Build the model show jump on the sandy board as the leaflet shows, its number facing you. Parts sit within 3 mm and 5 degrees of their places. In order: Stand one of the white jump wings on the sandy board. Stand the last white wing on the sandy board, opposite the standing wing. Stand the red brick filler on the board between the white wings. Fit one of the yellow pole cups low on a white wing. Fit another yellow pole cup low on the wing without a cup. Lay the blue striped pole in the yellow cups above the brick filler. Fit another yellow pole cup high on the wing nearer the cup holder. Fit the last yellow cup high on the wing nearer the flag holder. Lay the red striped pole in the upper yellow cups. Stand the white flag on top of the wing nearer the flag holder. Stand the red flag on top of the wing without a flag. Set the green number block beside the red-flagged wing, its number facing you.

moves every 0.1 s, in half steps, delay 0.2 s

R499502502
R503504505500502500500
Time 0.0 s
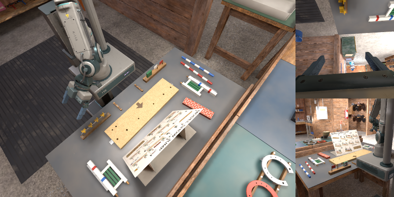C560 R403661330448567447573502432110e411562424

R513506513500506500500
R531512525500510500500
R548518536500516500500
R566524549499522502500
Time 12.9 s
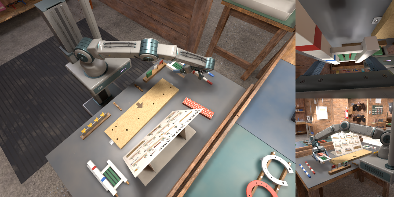C560 R546706434445565552431501427105e494636404

R436494427479500478500
R426494417476500475500
R423494411475500474500
R424494410475500474500
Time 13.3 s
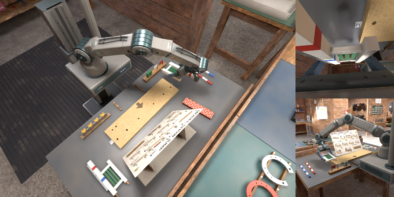C560 R537706424454576545431501427105e485618397

R424494410475500474500
R424492410475500474500
R424492410475500474500
R426492411473500476500
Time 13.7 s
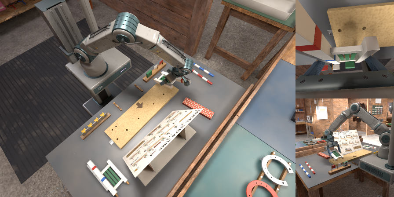C560 R522705405469590531431501428105e469596393

R426492411473498476500
R424492410475500474500
R424492410475500474500
R424490410475500474500
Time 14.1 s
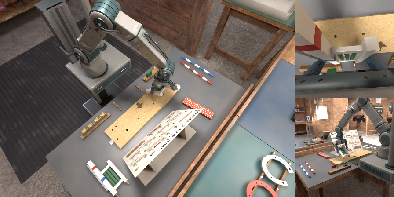C560 R507703386486598513431500427105e453582394

R426488411475500474500
R426488411475500474500
R426490411475500474500
R427490412475500474500
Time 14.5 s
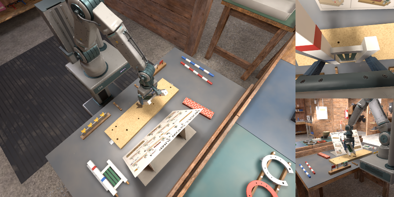C560 R492701368505600496431500427105e438573396

R426488411475500474500
R426486411475500474500
R426486411475500474500
R426488411476500473500
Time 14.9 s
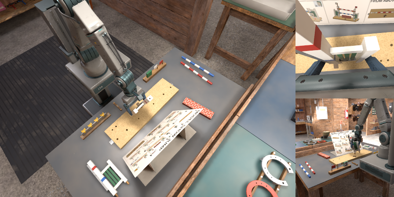C560 R479699351520596481431500427105e425569396

R429492413477502474500e428518439
R431496420479502475500e441522442
R446504440482500480500e460524447
R460510457487500487500e475526451
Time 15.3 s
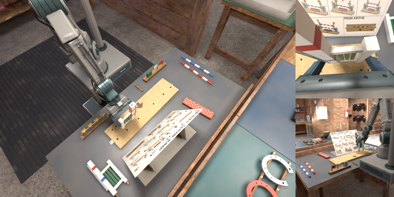C560 R463696331539584463432500427105e409570388

R476514475492502494500e492522460
R489514491e505518468
R496510499e511512478
Re510510485
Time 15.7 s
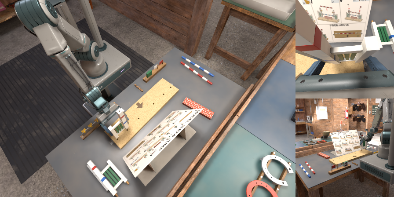C560 R455698321547576456431500427105e402574380

R497500500
hold
hold
hold
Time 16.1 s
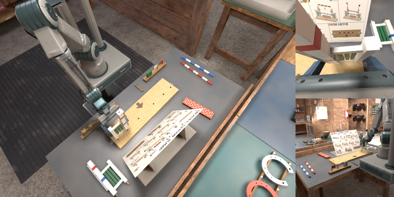C560 R455699321546576455431499428105e402575378

hold
hold
R496500502
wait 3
R497502500
R497506500500500497500
R498512499
R498514499
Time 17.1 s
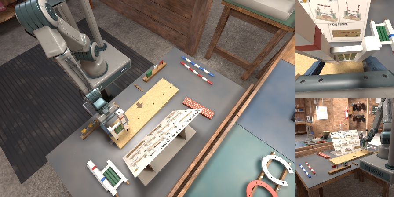C560 R454699321546576455431499428105e402575378

R497516500
R499516502
R499520502
R499522502
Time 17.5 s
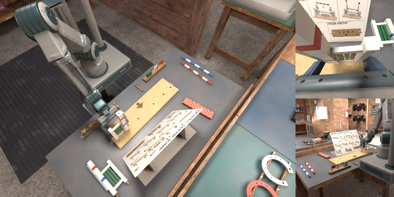C560 R454702320547576455431500428105e402576375

R496518502
R497512503
hold
hold
